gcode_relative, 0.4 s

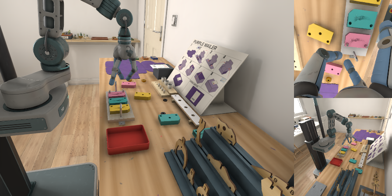R 442 129 902, 0 -1 -100, -79 61 0, 12, tips 0 -15 157, 113 0 147, 0 16 158, -119 0 143. Base. Camera 357 -639 1186, 23 86 -46, 97 -23 5

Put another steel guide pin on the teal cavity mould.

G91 G1 X102.4 Y31.5 Z0.2 A-0.2 B-0.1 C-5.1 S12.4
M100 (index) 6.4 0.0 -5.0
M100 (ring) -1.1 0.0 -0.1
